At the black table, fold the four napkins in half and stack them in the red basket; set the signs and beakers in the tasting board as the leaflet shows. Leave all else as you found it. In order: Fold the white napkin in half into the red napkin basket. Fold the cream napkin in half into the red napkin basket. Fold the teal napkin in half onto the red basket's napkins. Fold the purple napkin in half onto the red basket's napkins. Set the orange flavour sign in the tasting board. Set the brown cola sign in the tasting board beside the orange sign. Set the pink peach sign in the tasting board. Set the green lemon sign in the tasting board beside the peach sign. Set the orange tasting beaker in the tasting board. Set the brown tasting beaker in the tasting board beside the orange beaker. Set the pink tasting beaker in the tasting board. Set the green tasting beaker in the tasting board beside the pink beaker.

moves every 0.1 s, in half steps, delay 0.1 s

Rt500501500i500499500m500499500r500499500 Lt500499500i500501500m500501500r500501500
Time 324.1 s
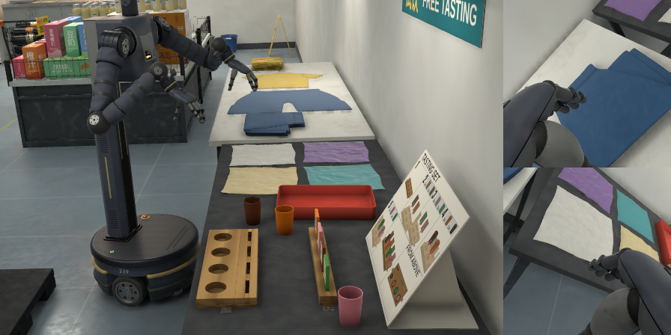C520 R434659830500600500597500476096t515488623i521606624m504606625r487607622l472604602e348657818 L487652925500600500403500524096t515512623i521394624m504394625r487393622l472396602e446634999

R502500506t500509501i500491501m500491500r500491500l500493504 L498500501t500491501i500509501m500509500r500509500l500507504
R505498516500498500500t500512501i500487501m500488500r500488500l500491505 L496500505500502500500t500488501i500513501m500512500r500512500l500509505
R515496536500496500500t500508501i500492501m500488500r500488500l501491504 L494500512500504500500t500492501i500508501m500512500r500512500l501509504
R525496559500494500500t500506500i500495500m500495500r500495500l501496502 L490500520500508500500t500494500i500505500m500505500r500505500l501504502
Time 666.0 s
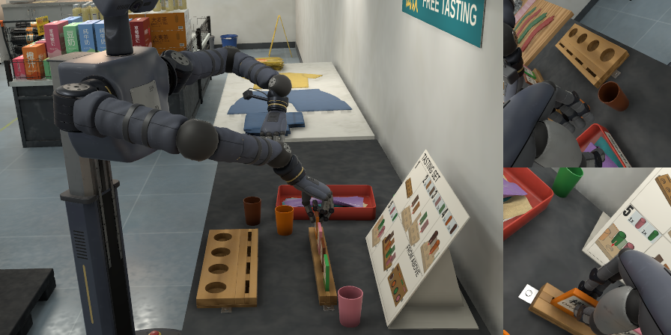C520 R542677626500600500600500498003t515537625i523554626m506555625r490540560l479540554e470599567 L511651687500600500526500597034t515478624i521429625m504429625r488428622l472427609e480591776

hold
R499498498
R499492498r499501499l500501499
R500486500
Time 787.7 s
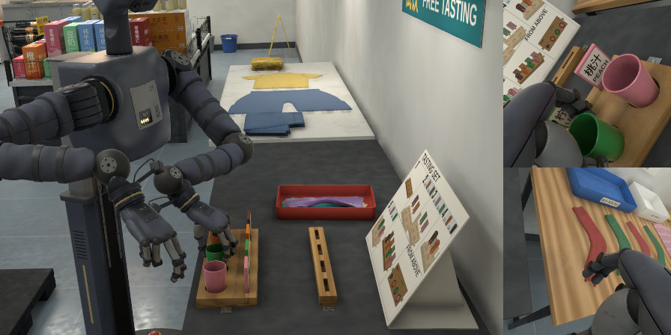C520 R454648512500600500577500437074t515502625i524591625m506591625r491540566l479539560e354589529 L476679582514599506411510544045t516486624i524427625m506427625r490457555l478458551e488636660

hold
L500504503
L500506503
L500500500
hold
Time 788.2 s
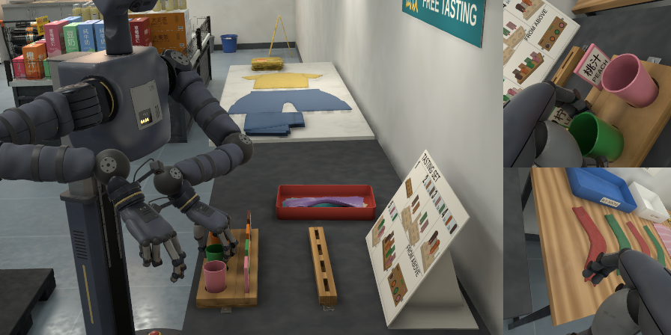C520 R454648512500600500577500437074t515502625i524591625m506591625r491540566l479539560e354589529 L476679582514599506411510544045t516486624i524426625m506427625r490457555l478458551e488636660

L501500502
hold
hold
hold
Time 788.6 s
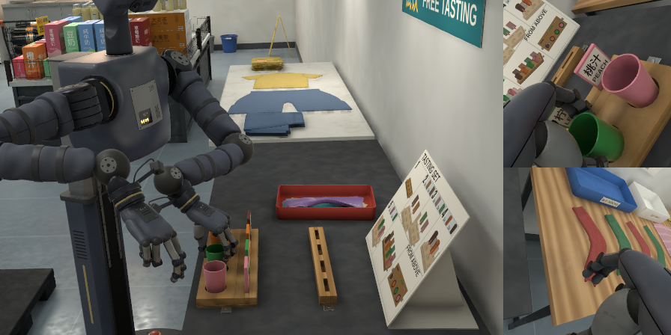C520 R454648512500600500577500437074t515502625i524591625m506591625r491540566l479539560e354589529 L476679582514599506411510544045t516486624i524426625m506427625r490457555l478458551e488636660

Li500504500m500508497
Lt500494500i500502500m500504499
Lt500501500i499500500m500500501
Lt500502500i500498500m500498500
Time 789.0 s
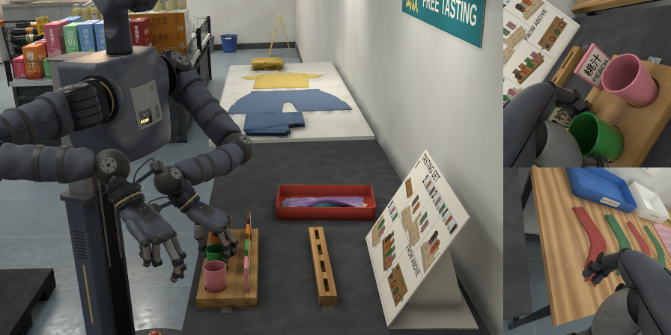C520 R454648512500600500577500437074t515502625i524591625m506591625r491540566l479539560e354589529 L476679582514599506411510544046t516487624i524426625m506427625r490457555l478458551e488636660

Lt500502500i500497500m500497500
Lt500503500i500496500m500496500
L498500501t500507500i500490500m500489500r500502502l500501502
Lt500510500i500487500m500485500r500501503l501502503
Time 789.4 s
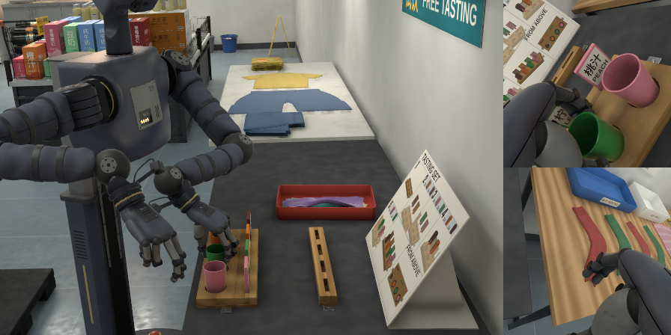C520 R454648512500600500577500437074t515502625i524591625m506591625r491540566l479539560e354589529 L476679582514599506411510544053t516490624i524422626m506423626r490457556l478458551e488636660

Lt499506500i500489500r500502507l501502506
Ll500501503
hold
Lr500500502l500500502
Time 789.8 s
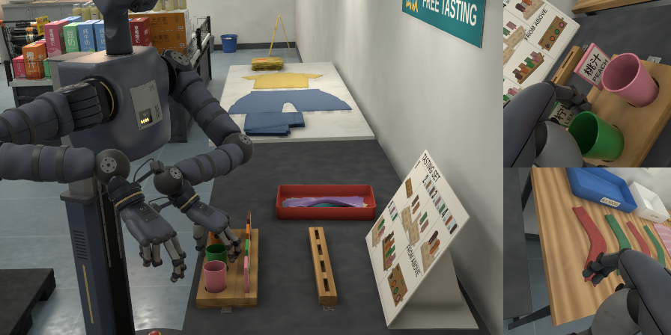C520 R454648512500600500577500437074t515502625i524591625m506591625r491540566l479539560e354589529 L476679582514599506411510544074t515497624i524409626m506409626r490460563l478460556e488636660

Lr500500502
Lr500500502
Lr500500502l500500502
hold
L500498500l501500501
L500494500
L500488500
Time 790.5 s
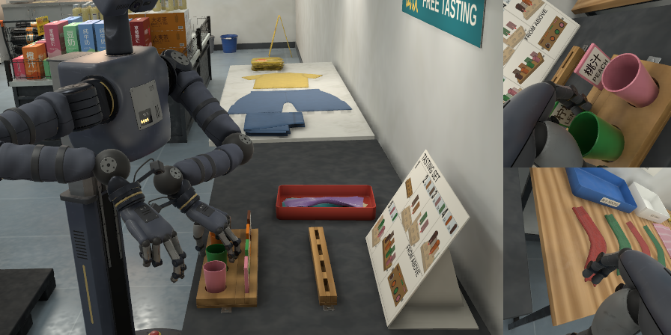C520 R454648512500600500577500437074t515502625i524591625m506591625r491540566l479539560e354589529 L476679582514599506411510544074t515497624i524409626m506409626r490460566l479460559e488636660

L500480500
L500472500l500501500
L500464500
L498458501
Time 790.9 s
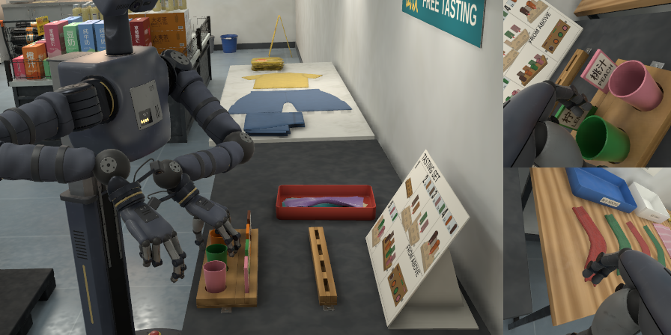C520 R454648512500600500577500437074t515502625i524591625m506591625r491540566l479539560e354589529 L476674582514599506411510544074t515497624i524409626m506409626r490460566l479461559e489635659

L498454504
L501452507
L503452510501500502500e518472494
L507454515502500506500e529462498
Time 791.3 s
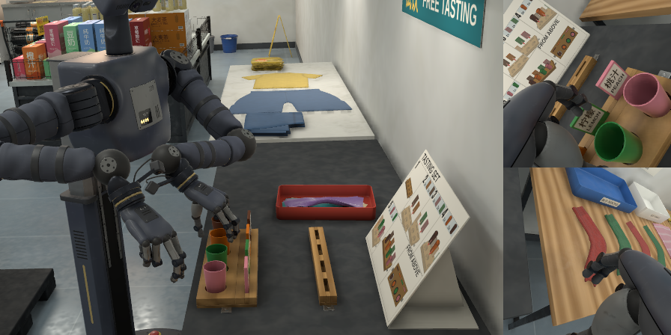C520 R454648512500600500577500437074t515502625i524591625m506591625r491540566l479539560e354589529 L476664583514599506411510544074t515497624i524409626m506409626r490460566l479461559e490632658

L509456521502500509500e534460504
L511460527502500509500e536462510
L512462529501500507500e537460515
L514464532499500506500e537460519
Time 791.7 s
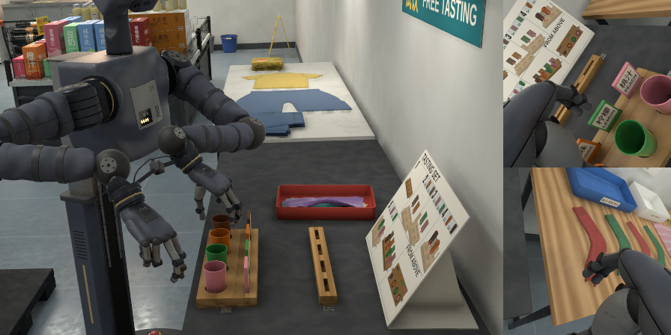C520 R454648512499600500577500437074t515502625i524591625m506591625r491540566l479539560e354589529 L477656587509599507411505545074t515497624i524409626m506409626r490460566l479461559e497624659

L516466533498498504500e536462523
L517470535497498502500e535462526
L518472537497498502500e535458529
L519476538498496501500e533458530
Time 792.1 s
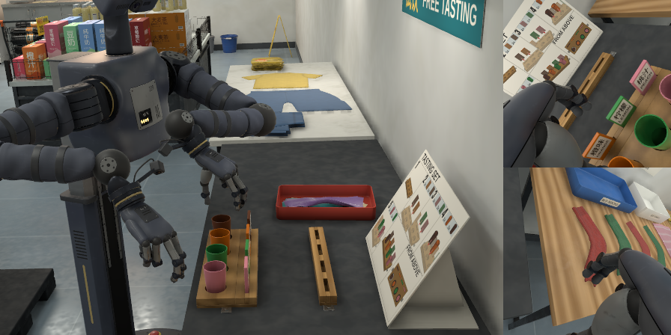C520 R454648512500600500577500437074t515502625i524591625m506591625r491540566l479539560e354589529 L481648595506600505410503544074t515497624i524409626m506409626r490460566l479461559e505616664

L519476538497496500500e530460532
L521478540497496500500e530456535
L522478538498496501500e529456538
L524480537498496504500e526456540
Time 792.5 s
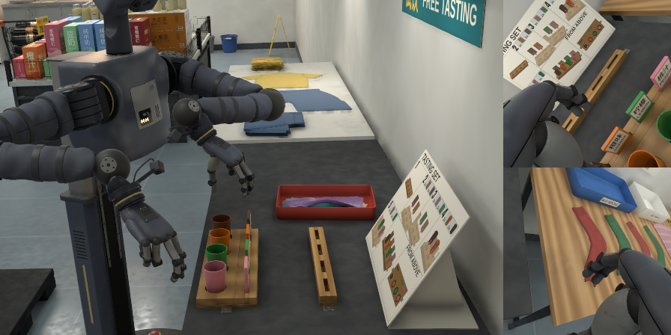C520 R454648512500600500577500437074t515502625i524591625m506591625r491540566l479539560e354589529 L485643603505600503409504541074t515497624i524409626m506409626r490460566l479461559e512607671

L524480537e526452543
L525480539500498503500e524452547
L527480538500496503500e520452545
L527482535498496504500e517452548
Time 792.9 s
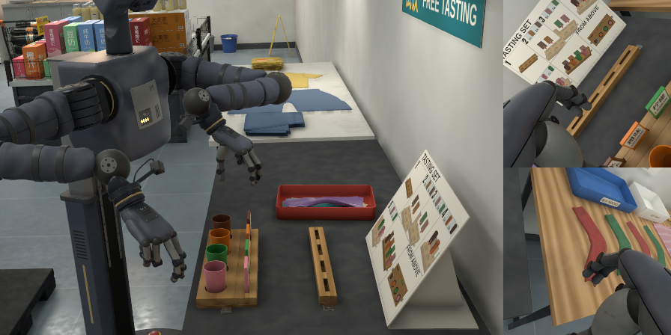C520 R454648512500600500577500437074t515502625i524591625m506591625r491540566l479539560e354589529 L490639611503600502408502539074t515497624i524409626m506409626r490460566l479461559e518597680

L526486533e513450546
L524488527500498503500e510460543
L519492521500498503500e504468532
L512494516498498501500e503480523
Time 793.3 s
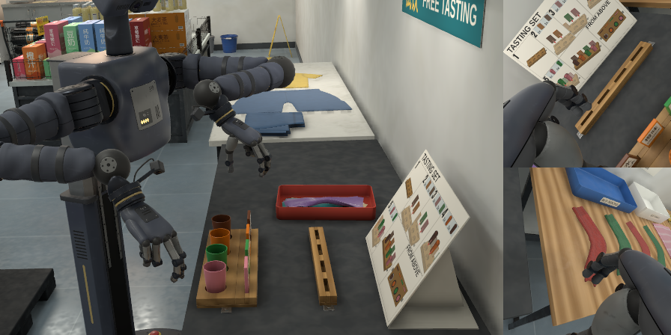C520 R454647513500600500577500437074t515502625i524591625m506591625r491540566l479539560e354590529 L496636617501600501407500537074t515497624i524409626m506409626r490460566l479461559e521587690

L509496511
hold
L503498500
hold
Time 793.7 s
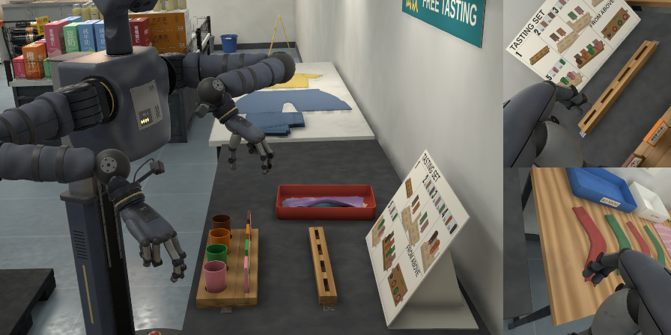C520 R454648513499600500577500437074t515502625i524591625m506591625r491540566l479539560e354589529 L497635619500600500407500536074t515497624i524409626m506409626r490460566l479461559e521585693

hold
hold
hold
hold
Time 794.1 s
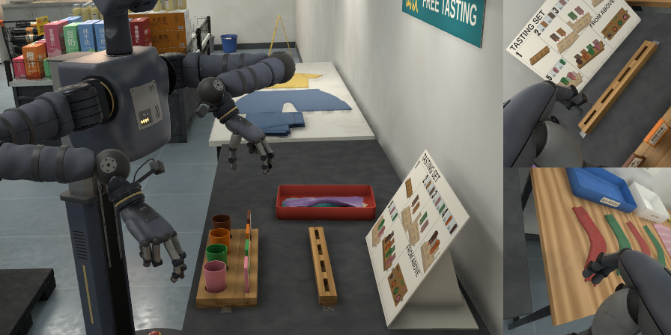C520 R454648513500600500577500437074t515502625i524591625m506591625r491540566l479539560e354589529 L497635619501600500407500536074t515497624i524409626m506409626r490460566l479461559e521585693

hold
hold
hold
hold
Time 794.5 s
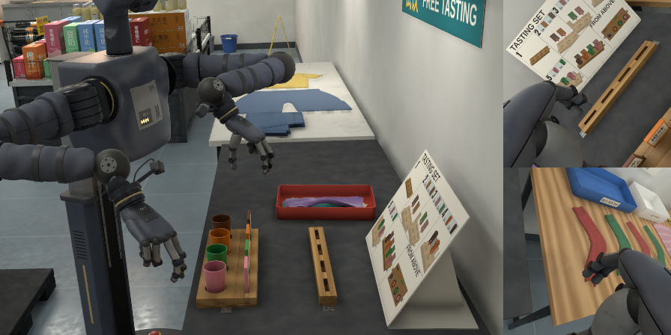C520 R454648512500600500577500437074t515502625i524591625m506591625r491540566l479539560e354589529 L497635619501600500407500536074t515497624i524409626m506409626r490460566l479461559e521585693

done
